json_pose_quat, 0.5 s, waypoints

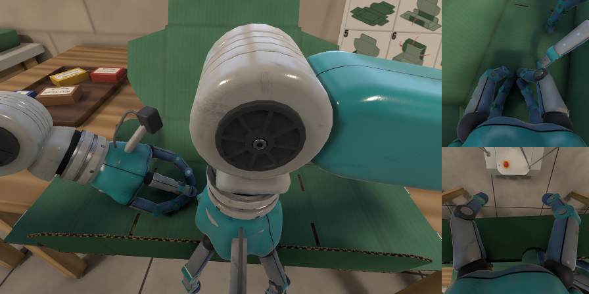R 274 7 773, 2 1 -100, 69 72 2, 110, tips 0 -62 123, 61 0 123, 0 62 123, -63 0 122. L 352 90 780, 26 -71 -66, -52 -68 52, 12, tips 0 13 123, 12 0 123, 0 -13 123, -12 0 123. Base. Head 7 42. Camera 157 10 1050, 74 9 -67, 12 -99 0
{"right": {"position": [0.274, 0.007, 0.773], "rotation": [0.008, 0.372, 0.928, 0.010], "gripper": 0.110, "thumb": [0.000, -0.062, 0.123], "index": [0.061, 0.000, 0.123], "middle": [0.000, 0.062, 0.123], "ring": [-0.063, 0.000, 0.122]}, "left": {"position": [0.352, 0.090, 0.780], "rotation": [0.345, 0.887, -0.207, 0.227], "gripper": 0.012, "thumb": [0.000, 0.013, 0.123], "index": [0.012, 0.000, 0.123], "middle": [0.000, -0.013, 0.123], "ring": [-0.012, 0.000, 0.123]}, "base": [0.000, 0.000, 0.000], "head": [0.122, 0.731]}

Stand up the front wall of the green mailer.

{"right": {"position": [0.276, 0.005, 0.762], "rotation": [0.002, 0.376, 0.926, 0.002], "gripper": 0.111, "thumb": [0.000, -0.062, 0.122], "index": [0.060, 0.000, 0.123], "middle": [0.000, 0.063, 0.123], "ring": [-0.062, 0.000, 0.124]}, "left": {"position": [0.327, 0.135, 0.800], "rotation": [0.378, 0.853, -0.264, 0.243], "gripper": 0.045, "index": [0.013, 0.000, 0.124], "middle": [0.000, -0.045, 0.129], "ring": [-0.050, 0.000, 0.129]}}
